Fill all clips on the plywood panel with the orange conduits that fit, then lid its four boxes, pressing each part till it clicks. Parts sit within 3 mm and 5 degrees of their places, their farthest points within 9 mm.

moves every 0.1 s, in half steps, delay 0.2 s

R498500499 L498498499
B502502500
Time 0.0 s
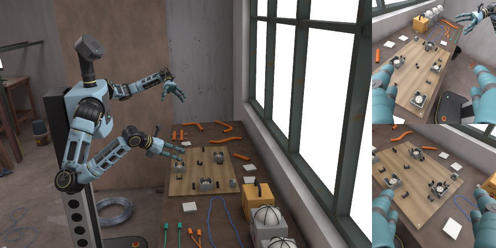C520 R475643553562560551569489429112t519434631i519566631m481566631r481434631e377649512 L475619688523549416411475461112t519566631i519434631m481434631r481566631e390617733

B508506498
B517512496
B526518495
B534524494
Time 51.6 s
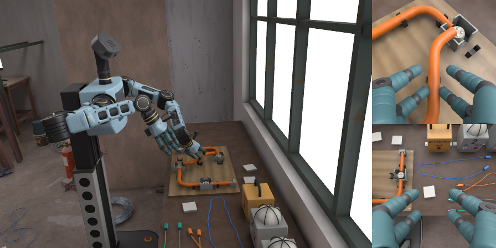C520 R480625528549587501501501400042t519471631i519529631m481529631r481472631e383587498 L507688629537580547579500438035t519525631i519475631m481485629r481514630e463618671

L497526500
L496524502
L497522500
L499526502
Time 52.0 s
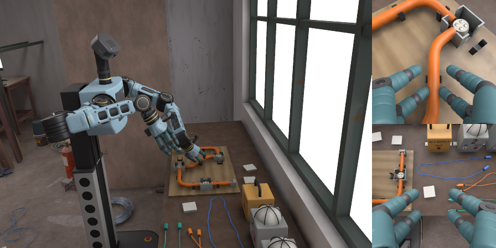C520 R480625528549587501501501400042t519471631i519529631m481529631r481472631e383587498 L507693629537580548579500438035t519525631i519475631m481485629r481514629e462620669

L499530502
L499530502
hold
hold
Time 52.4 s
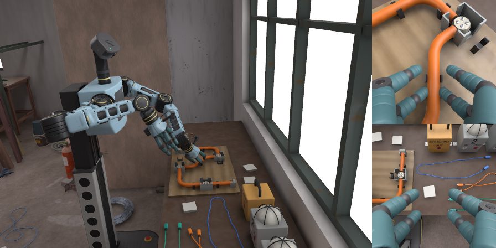C520 R479625528549587501501500400042t519471631i519529631m481529631r481472631e383586498 L507694629538580547579499438035t519525631i519475631m481485628r481514628e461620668

hold
L499508502m500507498r500493498
L497492503m500501500r500500501
L499488502t500502500i500498500m500498500r500502500
L499486502501500498500t500505500i500495500m500496500r500504500
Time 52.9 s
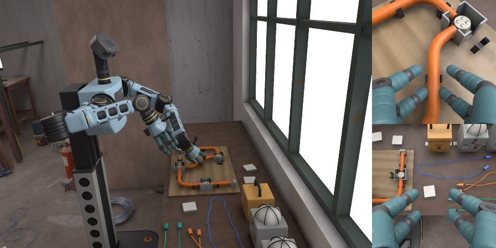C520 R479625528549587501501501400042t519471631i519529631m481529631r481472631e383587498 L507694629538580547579499438035t519525631i519475631m481484628r481514628e462620669

L495468503t500504500i500496500r500504500
L491446511m500498500
L487430538500494500500m500495501r500507501
L485428570499488502500m500493502r500508502
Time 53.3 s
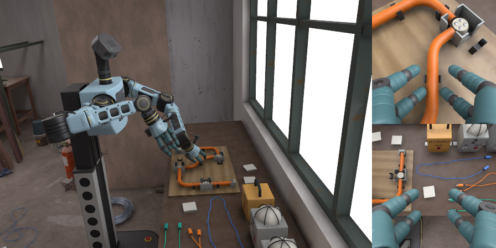C520 R480625527548587501501501400042t519471631i519529631m481529631r481472631e382587498 L507690629538580547578499438042t519529631i519471631m481480628r481518629e463618671

L478446600497482503500m500493502r500508502
L473466619497478503500m500495502r500506502
L468484629497476503500m500496501r500504501
L467494633497476503500
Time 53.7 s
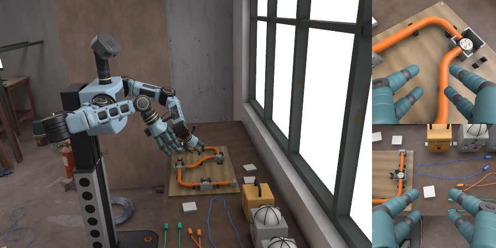C520 R480625527549587501501501400042t519471631i519529631m481529631r481472631e383587498 L504680641534581548582499443043t519530631i519471631m481474630r481526630e466612687

L467498633497476503500
L467500633497476503500
L467500633497474503500
L466500634497474503500
